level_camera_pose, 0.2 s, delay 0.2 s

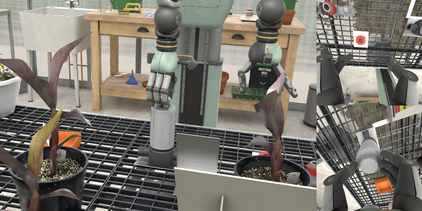R 32 378 1090, 0 100 1, -42 1 -91, 52, tips 0 -36 145, 23 34 146, 0 34 147, -23 34 147. L 314 346 1101, 0 100 0, -97 0 23, 76, tips 0 48 145, 23 -95 135, 0 -46 147, -23 -95 135. Base. Camera 1337, 1 34 94, 100 -4 0
R508595523500600501458501409052t500500500i500500500m500500500r500500500 L578587525500600500403500523076t500500500i500500500m500500500r500500500 B500500500

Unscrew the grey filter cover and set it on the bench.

R508595523500600501458501409045t500505500i500495500m500495500r500495500 L578587525500600500403500523075i500496496r500496496
